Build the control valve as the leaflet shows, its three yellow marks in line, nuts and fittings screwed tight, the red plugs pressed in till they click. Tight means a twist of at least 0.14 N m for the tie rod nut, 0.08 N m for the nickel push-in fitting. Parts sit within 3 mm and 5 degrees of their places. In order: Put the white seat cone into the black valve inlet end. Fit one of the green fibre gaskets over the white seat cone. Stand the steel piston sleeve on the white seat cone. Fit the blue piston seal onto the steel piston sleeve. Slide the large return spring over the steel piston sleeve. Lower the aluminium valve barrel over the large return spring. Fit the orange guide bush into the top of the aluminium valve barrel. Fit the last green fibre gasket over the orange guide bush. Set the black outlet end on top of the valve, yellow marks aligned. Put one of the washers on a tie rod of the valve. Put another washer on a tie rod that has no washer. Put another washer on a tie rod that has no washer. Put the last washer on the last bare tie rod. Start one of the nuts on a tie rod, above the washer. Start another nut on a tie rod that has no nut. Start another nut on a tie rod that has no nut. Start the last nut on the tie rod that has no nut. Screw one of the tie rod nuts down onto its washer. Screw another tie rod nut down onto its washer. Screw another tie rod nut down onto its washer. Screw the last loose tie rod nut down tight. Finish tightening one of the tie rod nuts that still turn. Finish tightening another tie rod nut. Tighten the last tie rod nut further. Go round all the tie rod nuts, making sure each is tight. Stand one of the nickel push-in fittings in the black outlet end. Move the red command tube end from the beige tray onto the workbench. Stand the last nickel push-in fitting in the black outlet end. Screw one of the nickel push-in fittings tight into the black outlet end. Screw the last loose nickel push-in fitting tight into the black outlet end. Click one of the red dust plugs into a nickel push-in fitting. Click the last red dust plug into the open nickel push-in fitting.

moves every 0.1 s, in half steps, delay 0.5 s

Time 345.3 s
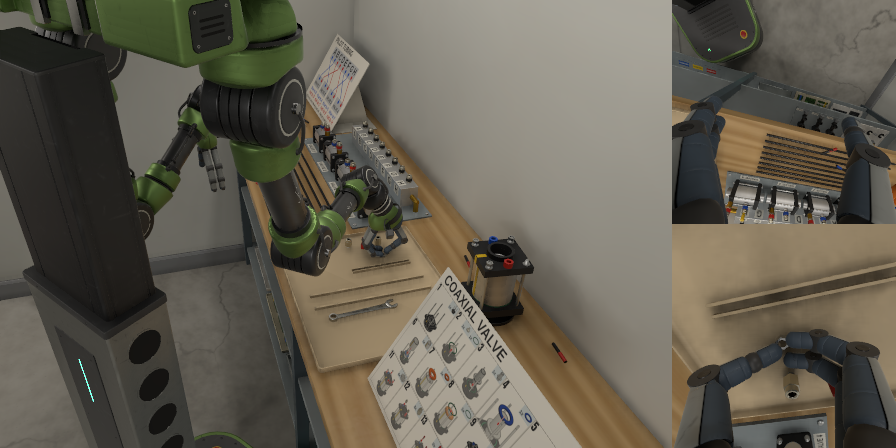C533 R533729555500600500401500483002t500489629i512510631m488506630e484664472 L414686588500600500454500589126t500575645i512426647m488426647e383671507

R499474497
R499466497
R499464497
R501468498
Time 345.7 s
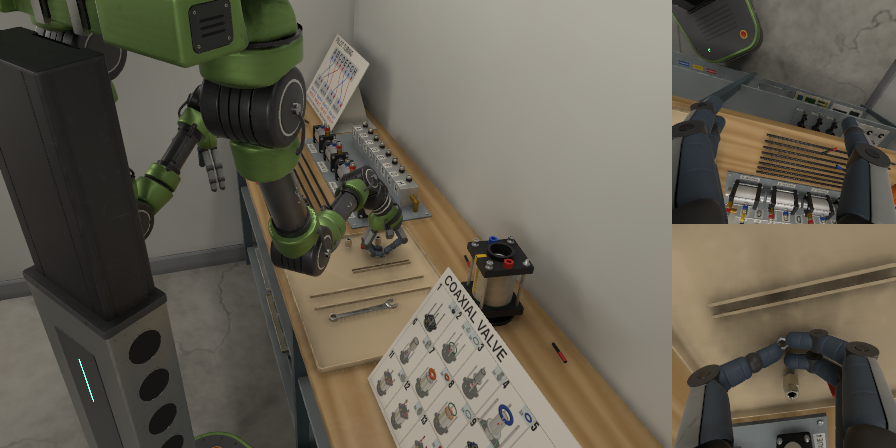C533 R533729555500600500402500483002t500490629i512510631m488506629e484664472 L414686588500600500454500589126t500575645i512426647m488426647e383671507

R499476497
hold
hold
hold
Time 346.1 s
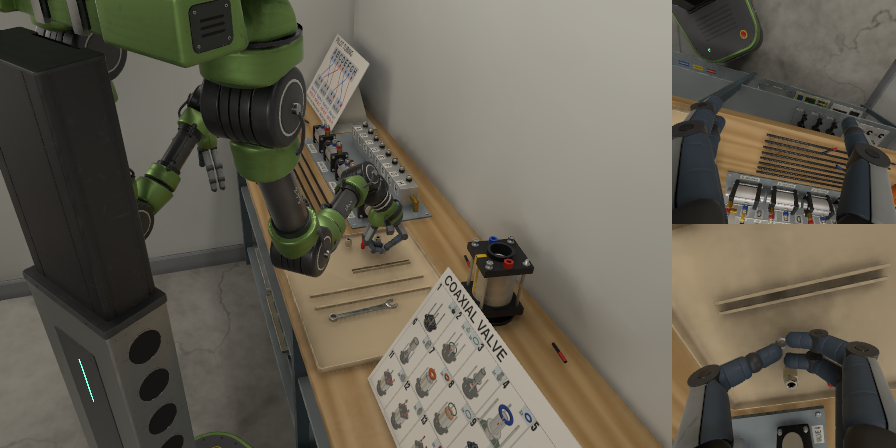C533 R533725555500600500402500483002t500490629i512510631m488506629e483664472 L414686588500600500454500589126t500575645i512426647m488426647e383671507

hold
R502480494500506500500
R506458489501516498500
R512418479508530496500
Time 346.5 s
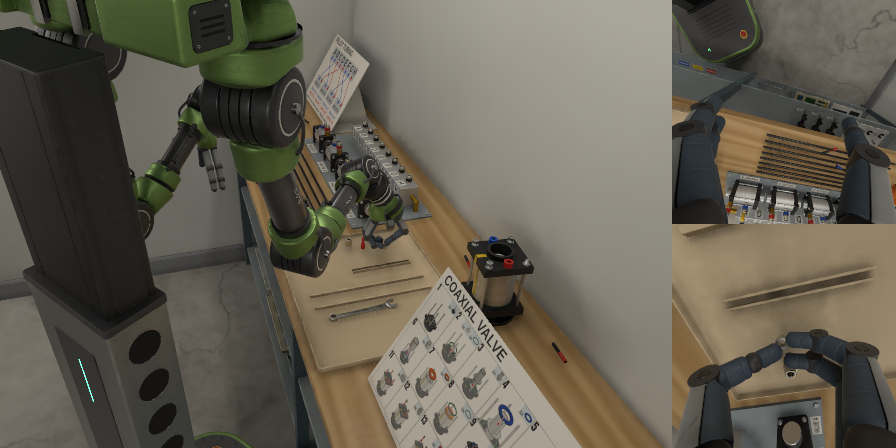C533 R533721555500600500401500483002t500490629i512510631m488506629e483664472 L414686588500600500454500589126t500575645i512426647m488426647e383671507

R516384468515544493500
R518356458528554489500
R519344454535562485500
R521348448542566484500
R526364448548572486500
